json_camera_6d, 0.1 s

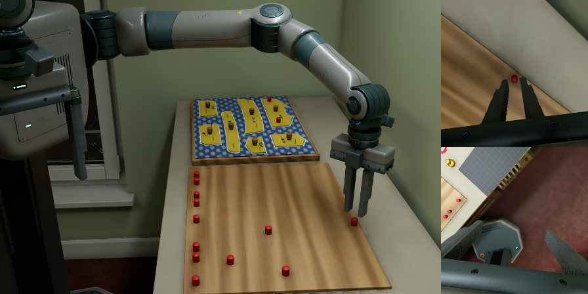R -265 54 715, 2 91 42, -79 27 -55, 128. L 312 141 1161, 2 91 42, 75 27 -61, 24. Base. Camera 677, -2 -91 -42
{"right": {"position": [-0.265, 0.054, 0.715], "rotation": [0.608, 0.325, -0.724, -0.794, 0.268, -0.546], "gripper": 0.128}, "left": {"position": [0.312, 0.141, 1.161], "rotation": [0.661, -0.328, 0.674, 0.750, 0.268, -0.605], "gripper": 0.024}, "base": [0.000, 0.000, 0.000]}

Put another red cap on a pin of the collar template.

{"right": {"position": [-0.265, 0.054, 0.715], "rotation": [0.608, 0.325, -0.724, -0.794, 0.267, -0.546], "gripper": 0.128}, "left": {"position": [0.312, 0.144, 1.162], "rotation": [0.662, -0.329, 0.674, 0.750, 0.268, -0.605], "gripper": 0.024}, "base": [0.000, 0.000, 0.000]}
